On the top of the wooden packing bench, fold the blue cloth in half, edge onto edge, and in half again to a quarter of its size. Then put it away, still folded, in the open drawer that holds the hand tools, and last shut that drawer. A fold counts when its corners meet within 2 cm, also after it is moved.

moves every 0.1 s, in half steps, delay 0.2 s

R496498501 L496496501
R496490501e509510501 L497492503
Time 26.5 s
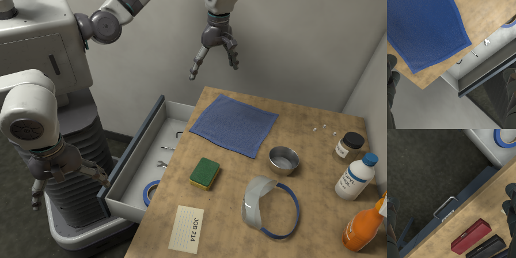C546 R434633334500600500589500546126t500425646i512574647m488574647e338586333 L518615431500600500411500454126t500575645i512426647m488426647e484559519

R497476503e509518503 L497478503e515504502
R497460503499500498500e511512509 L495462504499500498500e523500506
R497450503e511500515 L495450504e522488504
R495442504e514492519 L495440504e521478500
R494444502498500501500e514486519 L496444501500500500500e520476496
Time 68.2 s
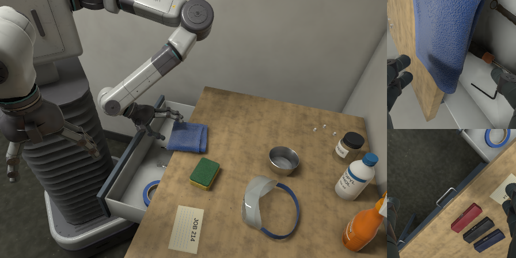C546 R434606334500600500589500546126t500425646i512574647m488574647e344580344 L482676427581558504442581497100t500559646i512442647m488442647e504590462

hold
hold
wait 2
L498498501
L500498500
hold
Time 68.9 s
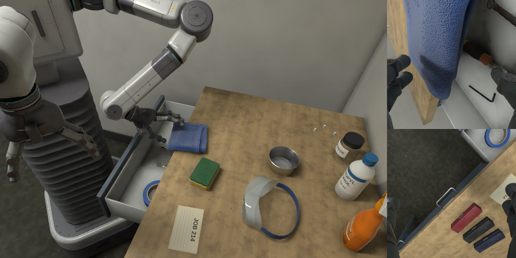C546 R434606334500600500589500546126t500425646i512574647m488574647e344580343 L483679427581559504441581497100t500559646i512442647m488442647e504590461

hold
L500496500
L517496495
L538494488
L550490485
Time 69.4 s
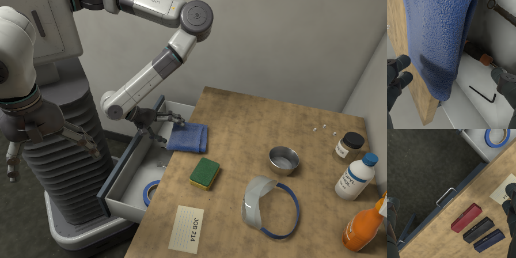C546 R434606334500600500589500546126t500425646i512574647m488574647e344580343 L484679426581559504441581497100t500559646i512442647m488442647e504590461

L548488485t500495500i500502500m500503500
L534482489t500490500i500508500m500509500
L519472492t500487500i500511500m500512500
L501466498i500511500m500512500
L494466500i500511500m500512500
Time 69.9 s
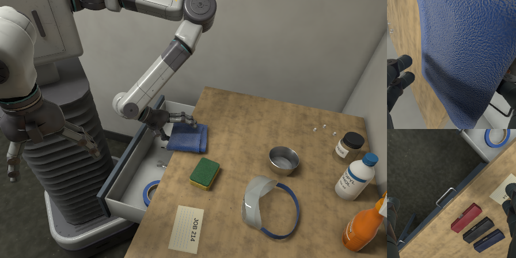C546 R434606334500600500589500546126t500425646i512574647m488574647e344580343 L495676423581559504441581497089t500553646i512446647m488447647e506585468

L490468501t500497500i500512500m500512500
L485472500t500496500i500512500m500512500
L485482500t500494500i500512500m500512500
L484492501t500492500i500512500m500512500
L484498501t500490500i500512500m500511500
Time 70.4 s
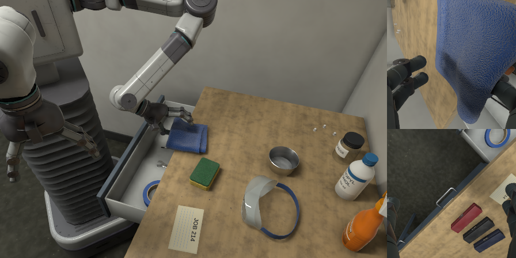C546 R434606334500600500589500546126t500425646i512574647m488574647e344580343 L494669422581559504441581497064t500544646i512463647m488464647e507582470

L485500500t500495500i500506500m500505500
L492500500t500495500i500506500m500505500
Lt500495500i500506500m500505500
Lt500495500
Lt500494500i500506500m500505500
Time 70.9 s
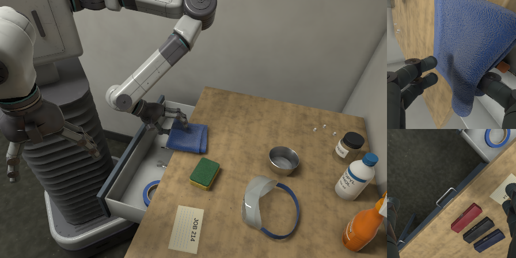C546 R434606334500600500589500546126t500425646i512574647m488574647e344580343 L491669422581559504441581497043t500535646i512475647m488476647e506583468

Lt500494500i500506500m500505500
Lt500494500i500506500m500505500
Lt500494500i500506500m500505500
Lt500494500i500506500m500505500
Lt500494500i500506500m500505500
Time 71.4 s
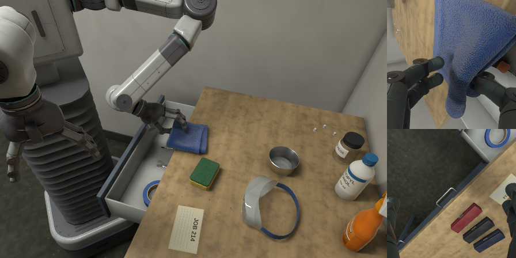C546 R434606334500600500589500546126t500425646i512574647m488574647e344580343 L491669422581559504441581497026t500527646i512484647m488483647e506583468

Lt500494500i500506500m500505500
Lt500494500i500506500m500505500
Lt500494500i500506500m500505500
Lt500494499i500507499m500506499
Lt500493499i500507499m500506499
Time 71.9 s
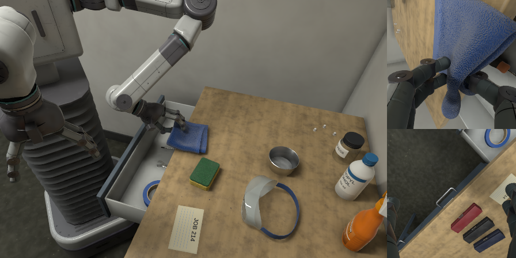C546 R434606334500600500589500546126t500425646i512574647m488574647e344580343 L491669422581559504441581497012t500519646i512491647m488489647e506583468

Lt500493499i500507499m500506499
Lt500498499m500506500
Li500504498m500507499
Lm500508499
Lt500485494i500512494m500509495
Lt500474489i500519491m500515491
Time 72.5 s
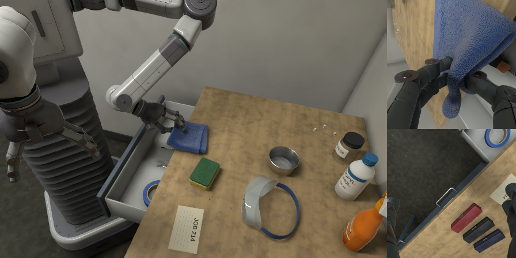C546 R434606334500600500589500546126t500425646i512574647m488574647e344580343 L491669422581559504441581497008t500519647i512495648m488494648e506583468

Lt500467484i500524487m500521487
L496494501t500469484m500521488
L500476500
L504454501
L502438508499494502500
L497434518499488502500
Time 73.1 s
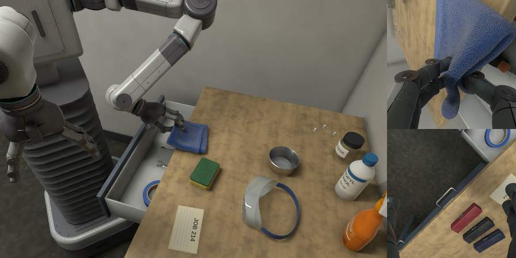C546 R434606334500600500589500546126t500425646i512574647m488574647e344581343 L491667422581559504442581497003t500516646i512496647m488495647e506582469

L489444541497478505500
L481454562496466507500
L477462574494458508500e502482539
L476468572494460508500e499472532
L480474556495468506500e500476527
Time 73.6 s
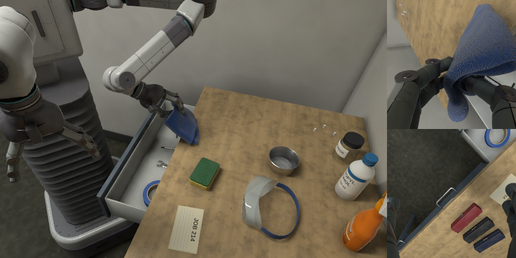C546 R434606334500600500589500546126t500425646i512574647m488574647e344580343 L490653431577562515439578486003t500516646i512496647m488495647e508577480

L484482543497476505500e499484523
L490490522499486502500e499492509
L496494507
hold
hold
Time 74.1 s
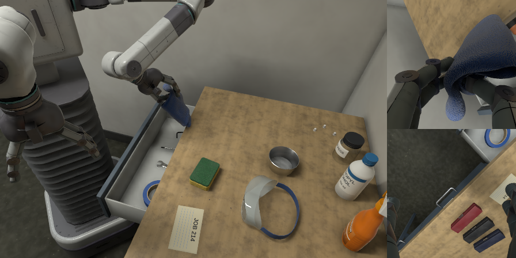C546 R434606334500600500589500546126t500425646i512574647m488574647e344580343 L486648444567567531441574467002t500516646i512497647m488495647e507572487

hold
hold
hold
hold
hold
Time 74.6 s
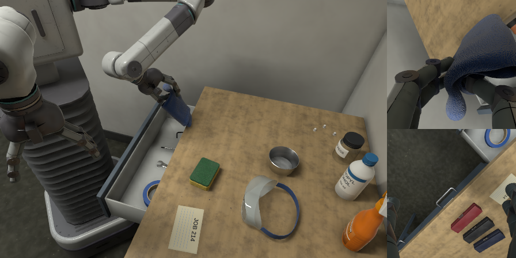C546 R434606334500600500589500546126t500425646i512574647m488574647e344580343 L486648444567567531441574467002t500516646i512497647m488495647e507572487

hold
hold
hold
hold
hold
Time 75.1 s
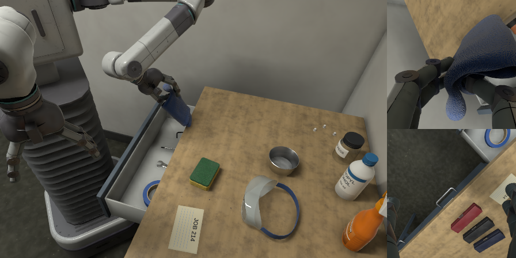C546 R434606334500600500589500546126t500425646i512574647m488574647e344580343 L486648444567567531441574467002t500516646i512497647m488495647e507572487

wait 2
L495516518497486503500
L494538535496468507500
L492558550493454511500
L491570561491444513500
L491578567490442514500
L495576564491448513500
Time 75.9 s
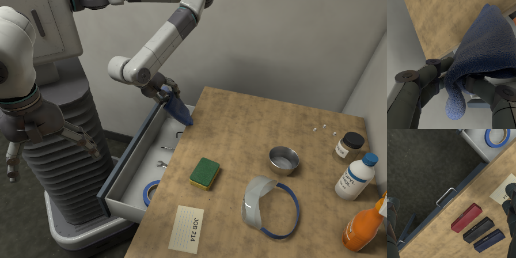C546 R434606334500600500589500546126t500425646i512574647m488574647e344580343 L485656450557571541446570454002t500516646i512497647m488495647e507575491

L499570552493460511500
L503562539495476506500
L506562532499488502500
L508562527
L508558519
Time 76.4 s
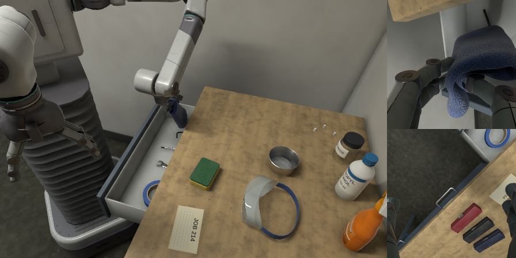C546 R434606334500600500589500546126t500425646i512574647m488574647e344580343 L484676466530578555463562431002t500516646i512497647m488496647e504579502

L502550508
L495538491
L490526476
L489522470
L489522470498498499500
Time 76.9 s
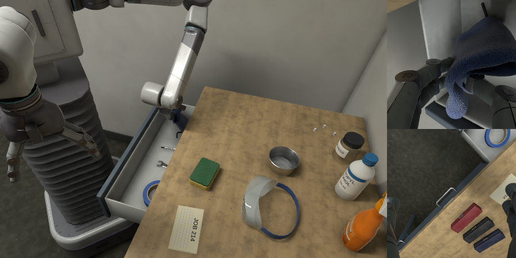C546 R434606334500600500589500546126t500425646i512574647m488574647e344580343 L486691469529578555464562431002t500516646i512497647m488496647e506582496

L489524472
L490528474497500497500
L491532478496500495500
L491534478496500493500
L492534480497500490500
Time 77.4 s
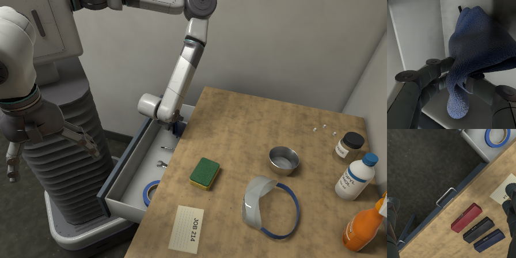C546 R434606334500600500589500546126t500425646i512574647m488574647e344580343 L483698461529578555465562430002t500516646i512497647m488496647e506587484

L492536480497500490500
L492534481495500491500
L495528485496500493500t500472485m500520489
L498514492498500494500t500481490i500511493m500510493
L497504497t500499497i500491499m500491499
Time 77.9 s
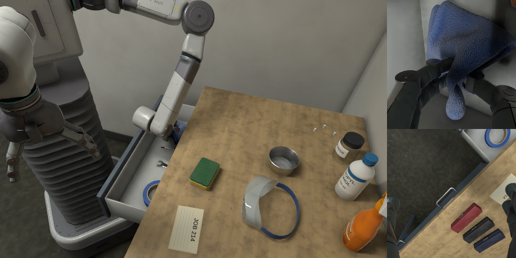C546 R434606334500600500589500546126t500425646i512574647m488574647e344580343 L482708455535577553469563428002t500516646i512497647m488496647e504594472

Lt500512500i500477500m500480500
Lt500515500i500475500m500477500
Lt500516501i500477500m500478500
Lt500507500i500490500m500490500
Lt500501500i500498500m500497500
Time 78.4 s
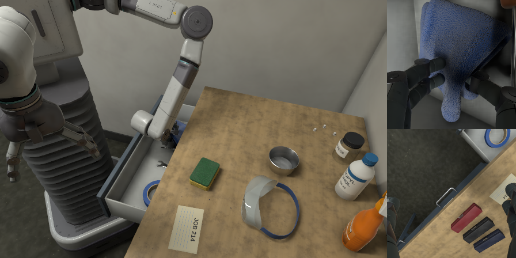C546 R434606334500600500589500546126t500425646i512574647m488574647e344580343 L482711454537577552471563428025t500523645i512481647m488481646e504596470

L498494499m500502500
L493482492
L488468481
L482458476
L482450476499500502500t500503500i500497500m500497500
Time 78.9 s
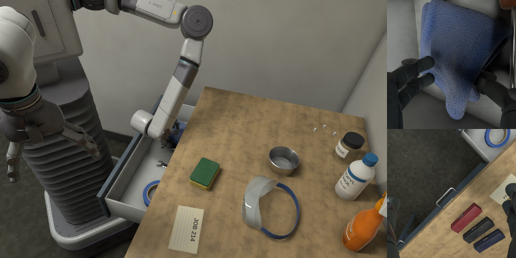C546 R434606334500600500589500546126t500425646i512574647m488574647e344580343 L481709453537577552471563428041t500530645i512471646m488471646e504596470

L483438486494498506500t500509500i500491500m500491500
L486426496488498510500t500509500i500490500m500490500
L485416507483498513500t500507500
L487408512481498514500
L489424512485498511500i500499500
